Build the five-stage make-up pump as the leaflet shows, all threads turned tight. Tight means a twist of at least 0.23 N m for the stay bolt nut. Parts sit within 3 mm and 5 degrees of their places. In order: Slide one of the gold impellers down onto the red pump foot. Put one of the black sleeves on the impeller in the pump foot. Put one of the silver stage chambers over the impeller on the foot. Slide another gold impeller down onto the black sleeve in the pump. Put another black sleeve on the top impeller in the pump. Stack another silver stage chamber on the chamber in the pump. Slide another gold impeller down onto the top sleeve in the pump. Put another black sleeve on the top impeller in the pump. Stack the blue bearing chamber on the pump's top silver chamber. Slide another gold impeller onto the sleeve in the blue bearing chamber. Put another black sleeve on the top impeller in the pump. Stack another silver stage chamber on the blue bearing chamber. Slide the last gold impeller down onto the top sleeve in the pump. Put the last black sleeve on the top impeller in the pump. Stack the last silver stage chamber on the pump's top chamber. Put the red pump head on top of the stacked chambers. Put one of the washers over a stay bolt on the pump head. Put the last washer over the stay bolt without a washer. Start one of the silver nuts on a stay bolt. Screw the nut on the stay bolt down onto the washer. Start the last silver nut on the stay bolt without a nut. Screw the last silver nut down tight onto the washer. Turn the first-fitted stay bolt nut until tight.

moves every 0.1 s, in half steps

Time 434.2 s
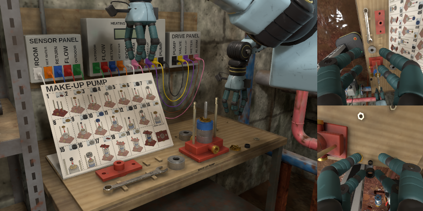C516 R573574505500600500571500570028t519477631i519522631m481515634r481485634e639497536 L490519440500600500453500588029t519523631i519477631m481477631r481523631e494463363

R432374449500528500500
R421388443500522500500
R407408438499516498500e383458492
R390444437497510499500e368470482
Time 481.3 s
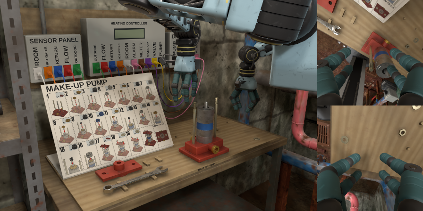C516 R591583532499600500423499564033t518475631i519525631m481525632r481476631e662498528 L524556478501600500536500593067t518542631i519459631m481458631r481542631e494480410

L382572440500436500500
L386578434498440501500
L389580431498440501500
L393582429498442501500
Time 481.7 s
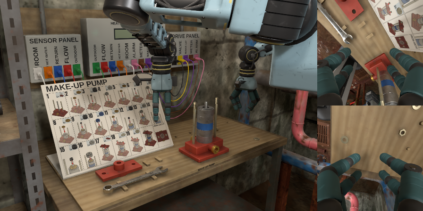C516 R591583532499600500423499564033t518475631i519525631m481525632r481476631e662498528 L502571466501600500496500600067t518542631i519459631m481458631r481542631e488486398

L393584431501442502500
L393586431501444502500
L392586434501444502500
L395584435499444503500e495540467
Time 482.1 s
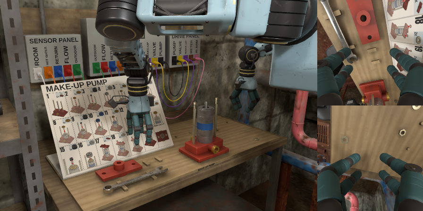C516 R591583532499600500423499564033t518475631i519525631m481525632r481476631e662498528 L484585456501600500464500593067t518542631i519459631m481458631r481542631e486493388

L402580440499448503500e497540479
L424572450501458502500e500534489
L447560464501472502500
L471538480501484502500
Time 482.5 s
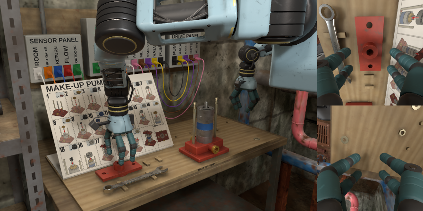C516 R591583532500600501423499564033t518475631i519525631m481525632r481476631e662499528 L471597448501600500443500582067t518542631i519459631m481458631r481542631e485499385

hold
hold
hold
hold
hold
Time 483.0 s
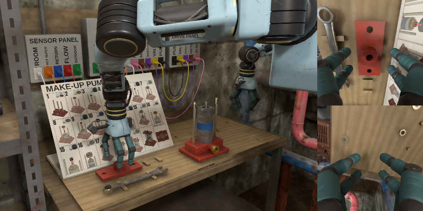C516 R591583532500600500423499564033t518475631i519525631m481525632r481476631e662498528 L471598447500600500442500581067t518542631i519459631m481458631r481542631e485500386

L502516499
L502536499
L503550497
L503550497
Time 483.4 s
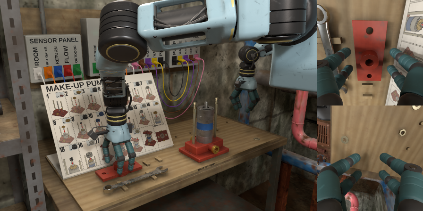C516 R591583532500600500423499564033t518475631i519525631m481525632r481476631e662498528 L471604447500600500442500581067t518542631i519459631m481458631r481542631e486503387

L503534497
hold
hold
hold
hold
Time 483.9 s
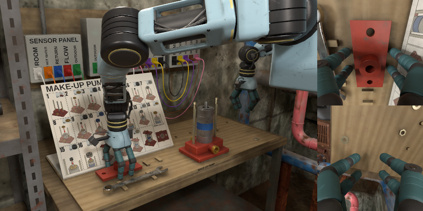C516 R591583532500600500423499564033t518475631i519525631m481525632r481476631e662498528 L471607447500600500442500581067t518542631i519459631m481458631r481542631e486505388

Lt500489500i500512500m500512500r500488500
hold
Lt500489500
Lt500491498i500516497m500516497r500485497
Lt500476493i500537487m500537487r500464487
Lt500464485i500554471m500553472r500447472
Lt500463485i500554470m500554471r500447471
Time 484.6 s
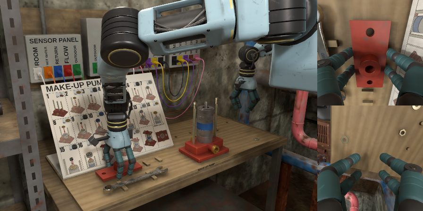C516 R591583532500600500423499564033t518475631i519525631m481525632r481476631e662498528 L471608447500600500442500581051t518533631i519466631m481466631r481533631e487505388

Lt500465486i500553471r500448472
Li500552472m500552472r500449473
L502498499500500500500t500467487i500552473m500551473r500450474
Li500551474m500551474r500451475
hold
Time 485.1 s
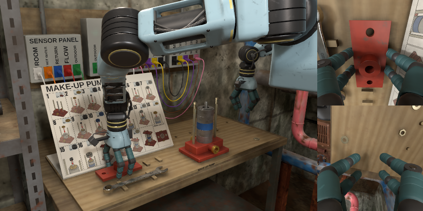C516 R591583532500600500423499564033t518475631i519525631m481525632r481476631e662498528 L471608447500600500442500581051t518533630i519466631m481466631r481533631e487505389

L502494499
L504476500
L511456506
L529432527
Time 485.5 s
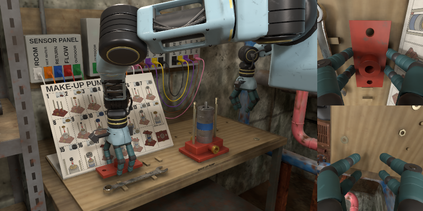C516 R591583532500600500423499564033t518475631i519525631m481525632r481476631e662498528 L472604448500600500442500581051t518533630i519466631m481466631r481533631e486504388

L553418547
L575414566
L586414578500498500500
L591416583e510458559
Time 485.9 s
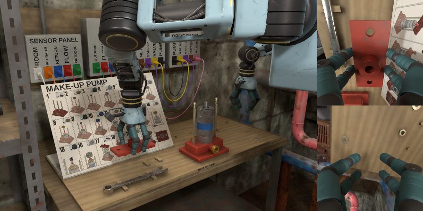C516 R591583532500600500423499564033t518475631i519525631m481525632r481476631e662498528 L483591459500600500441500581051t518533630i519466631m481466631r481533631e486498392

L591416584
L593416582
L593416582
L594418581
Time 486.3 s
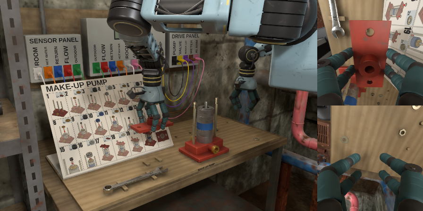C516 R591583532500600500423499564033t518475631i519525631m481525632r481476631e662499528 L498578473500600500441500581051t518533630i519466631m481466631r481533631e489491402

L594420581
L598422579
L600424579
L605426574
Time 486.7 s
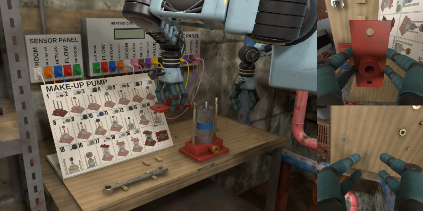C516 R591583532500600500423499564033t518475631i519525631m481525632r481476631e662499528 L514565487500600499441500581051t518533630i519466631m481466631r481533631e496487415

L607430571
L608434568
L604440564
L588450551t501467489
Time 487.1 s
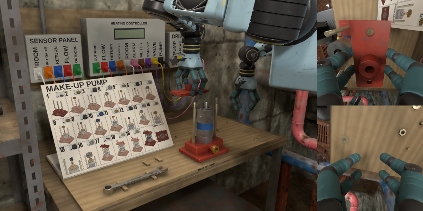C516 R591583532500600500423499564033t518475631i519525631m481525632r481476631e662499528 L532555499500600499441501581051t518533630i519466631m481466631r481533631e506484427

L566460537
L539474520
hold
hold
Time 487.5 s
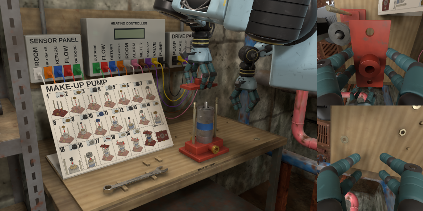C516 R591583532500600500423499564033t518475631i519525631m481525632r481476631e662499528 L539552503500600500441500581051t519533630i519466631m481466631r481533631e513483432

hold
hold
hold
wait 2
L499496494
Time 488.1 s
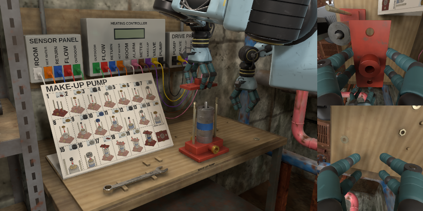C516 R591583532500600500423499564033t518475631i519525631m481525632r481476631e662499528 L539552503500600500441500581051t519533630i519466631m481466631r481533631e513483432

hold
hold
hold
hold
L504496483
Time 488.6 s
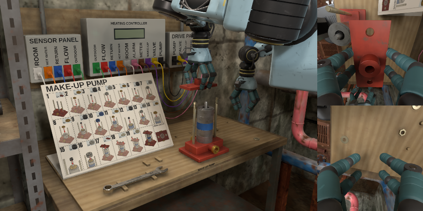C516 R591583532500600500423499564033t518475631i519525631m481525632r481476631e662499528 L539552503500600500441500581051t519533630i519466631m481466631r481533631e512483432

L507496471
L508498457
L509498450502502499500
L510500448e475484474
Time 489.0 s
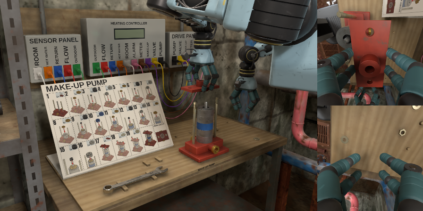C516 R591583532500600500423499564033t518475631i519525631m481525632r481476631e662499528 L540552497500600501441500581051t519533630i519466631m481466631r481533631e509482429

L510500448e478482475
L511500449
L511502449
L511504449
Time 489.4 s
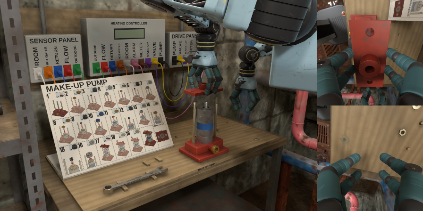C516 R591583532500600500423499564033t518475631i519525631m481525632r481476631e662499528 L541553490500600501442499581051t519533630i519466631m481466631r481533631e505479424

L510506452
L507508462
L506510473
L504516483499502498500
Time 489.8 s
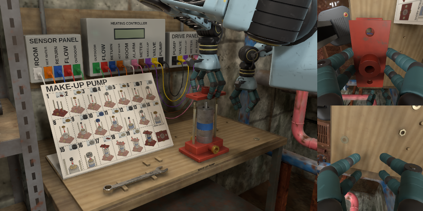C516 R591583532500600500423499564033t518475631i519525631m481525632r481476631e662499528 L543556483500600501442499581051t519533630i519466631m481466631r481533631e502478421

L503520492
L500522496
L499522498
L498524496
